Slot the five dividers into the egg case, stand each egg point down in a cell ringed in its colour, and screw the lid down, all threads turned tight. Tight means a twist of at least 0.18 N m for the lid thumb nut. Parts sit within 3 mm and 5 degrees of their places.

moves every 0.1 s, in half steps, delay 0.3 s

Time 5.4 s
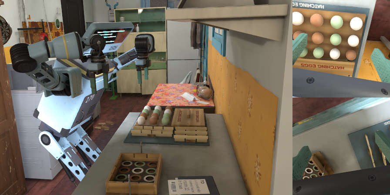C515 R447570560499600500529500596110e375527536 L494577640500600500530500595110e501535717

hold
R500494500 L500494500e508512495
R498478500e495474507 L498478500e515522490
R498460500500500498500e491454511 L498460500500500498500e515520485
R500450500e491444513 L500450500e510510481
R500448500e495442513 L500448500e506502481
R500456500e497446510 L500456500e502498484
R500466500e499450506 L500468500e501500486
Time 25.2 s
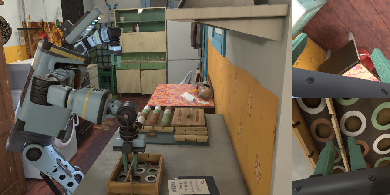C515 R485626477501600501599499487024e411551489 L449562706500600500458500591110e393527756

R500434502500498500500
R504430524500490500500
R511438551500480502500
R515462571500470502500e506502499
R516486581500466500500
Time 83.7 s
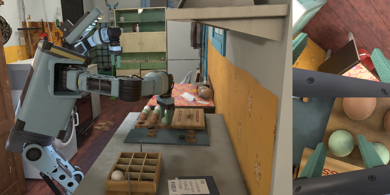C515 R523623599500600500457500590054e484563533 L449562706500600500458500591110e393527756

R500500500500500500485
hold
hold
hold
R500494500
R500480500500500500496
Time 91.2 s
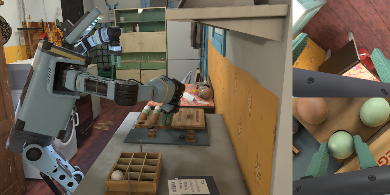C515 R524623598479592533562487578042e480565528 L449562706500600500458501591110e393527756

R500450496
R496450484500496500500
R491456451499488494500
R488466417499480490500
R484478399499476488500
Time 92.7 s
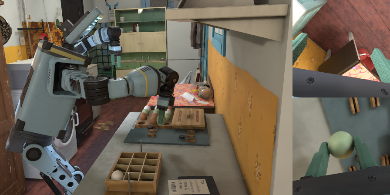C515 R515604546486597521518482597042e454556501 L449562706501600500458501591110e393527756

R483494391495472490500
R481496391495472490500
R481500391493472493500
R483500391493470493500
R483500391493470493500
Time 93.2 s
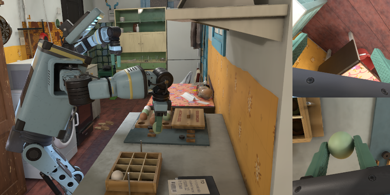C515 R510602517491599515491485598042e440554494 L449562706501600500458501591110e393527756

R481500391493472493500
R482500393493472493500e481504494
R481500391493470495500
R484502393493470495500
R485512403493474495500
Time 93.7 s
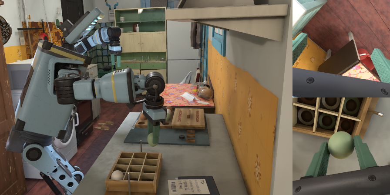C515 R505602487495600507464491593042e431552492 L449562706501600500458501591110e393527756

R488520417493478495500
R493526448494486497500
R498528480
R502518498498498500500
hold
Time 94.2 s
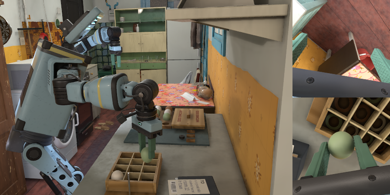C515 R500604460500600502442498581042e431552491 L449562706501600500458501591110e392527756

hold
hold
R500514500502500500500
R500532498
R500546498
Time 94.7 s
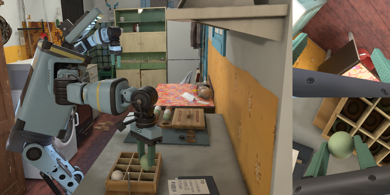C515 R500608457500600500439500579042e431553491 L449562706500600500458501591110e392527756

R500552500500500498500
R500544500
R498528498
R500512500
R500502500500500500512
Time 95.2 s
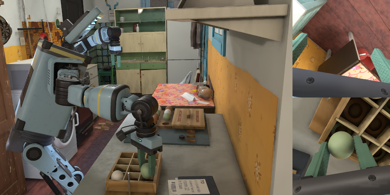C515 R500617457500600501439500579042e432554492 L449562706501600500458500591110e392527756

hold
hold
hold
hold
hold
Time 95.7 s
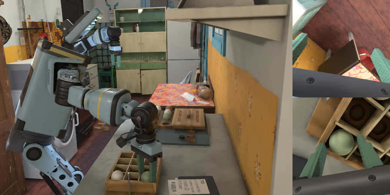C515 R500621457501600501439500580054e432554492 L449562706501600500458501591110e392527756

R500486500
R500470502
R500448516e489500495
R501434534
R504450566
R505474592
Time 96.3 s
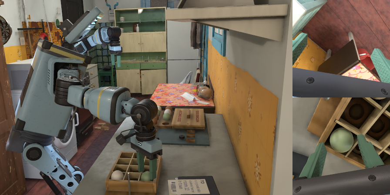C515 R500618457501600501439500580054e431553491 L449562706500600500458500591110e392527756

R504492606
R505498610
R505502610
R505502610e508504501
R507502610e514508503
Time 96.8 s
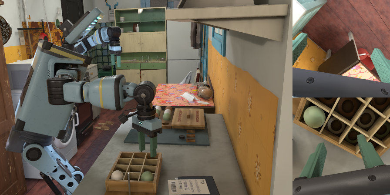C515 R501607476501600500439501579054e425552490 L449562706500600500458500591110e393527755

R507502612e520504504
R505502612e531502507
R505500610e535504509
R505500610e543506512
R505500610e550508515
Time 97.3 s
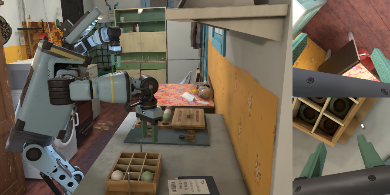C515 R502607506501600500439500580054e427552490 L449562706500600500458500591110e393527755

R505502610
R505502610
R505500610
R504500608500500500500
R505500610
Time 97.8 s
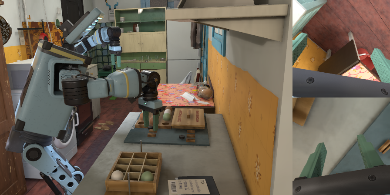C515 R504607536500600500439500580054e439554494 L449562706500600500458500591110e393527756

R505500610
R505500610e574506555
R505500610
R505500610
R502504608
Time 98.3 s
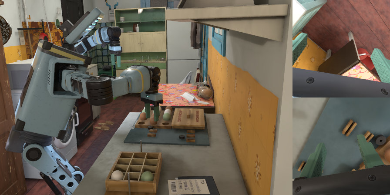C515 R505607566500600500439500580054e459557505 L449562706500600500458500591110e393527755

R503512598
R502524584
R501532550
R502530520e507506511
R500518504
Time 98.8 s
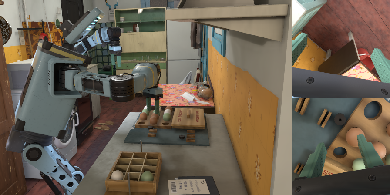C515 R507608595500600500439500579054e478560524 L449562706500600500458500591110e393527755

hold
hold
hold
R500512498
R500522496
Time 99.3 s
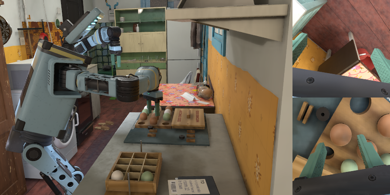C515 R507614601500600500439500580054e481561529 L449562706501600500458500591110e393527755

R500532498
R500536500
R500534500
R500526500
R500514500
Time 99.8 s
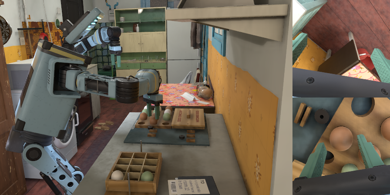C515 R507619601500600500439500580054e481563529 L449562706501600500458500591110e393527756

hold
R500500500
R500500500500500500485
hold
hold
hold
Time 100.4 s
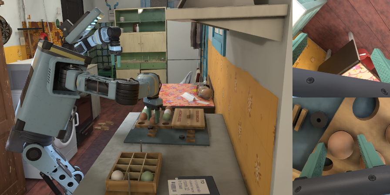C515 R507624601500600500439500579054e481565529 L449562706501600500458500591110e393527756

R500492500
R500480500500500500496
R500468500
R500460500
R500454496
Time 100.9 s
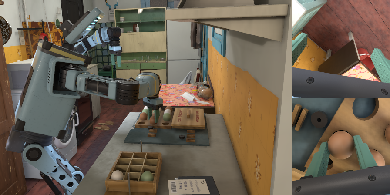C515 R507623601500600500439500579042e481565529 L449562706500600500458500591110e393527756

R499448490
R495452464
R491462429e462476441
R489476403
R488486393
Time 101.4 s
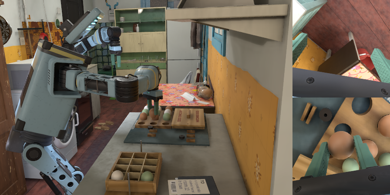C515 R507611599500600500439500579042e481562528 L449562706500600500458501591110e393527756

R487490389
R485492389
R485492391
R487490391
R487490389
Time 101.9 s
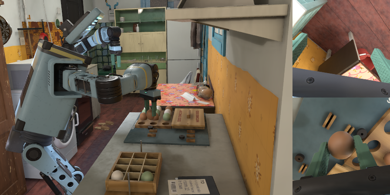C515 R503606572500600500439500579042e465557509 L449562706501600500458501591110e393527756

R487490389
R485490391e422494467
R485492391e425496473
R485494391e430496479
R485494391e436494484
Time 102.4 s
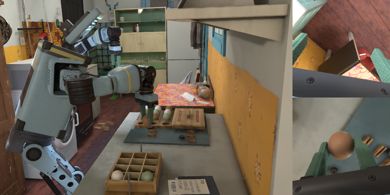C515 R499603543500600500439500579042e442554495 L449562706501600500458501591110e393527756

R485496391e447498489
R487498391
R487500391
R485500391
R485500391e476498498
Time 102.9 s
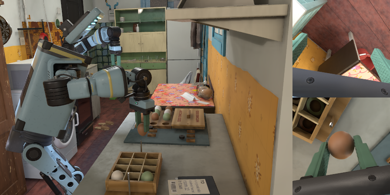C515 R495602513500600501439500579042e423553490 L449562706501600500458501591110e393527756

R485500391e480504498
R483500391e490500499
R485500391e498496500
R486506397498500502500e508502501
R489512407e516504500
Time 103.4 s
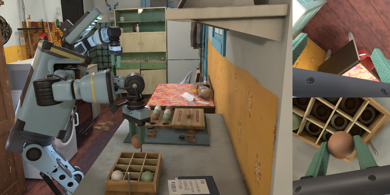C515 R491602483501600501439500579042e414552489 L449561706501600500458501591110e393527756

R493522430
R497530464
R499524490
R500512500
hold
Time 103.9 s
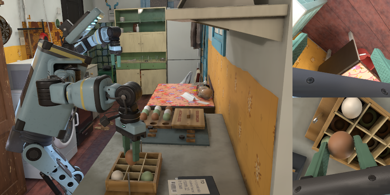C515 R487606459500600501439499579042e417552489 L449562706501600500458500591110e393527756

hold
hold
R500514500
R500530502502500500500
R500546502
R502554500
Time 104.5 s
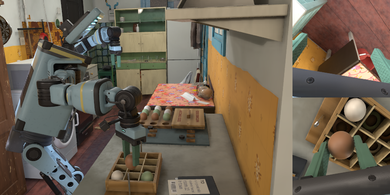C515 R487608459500600500439500579042e417553489 L449562706500600500458500591110e393527756

R502546500
R500528500
R500512500
R500502500500500498512
R500500500
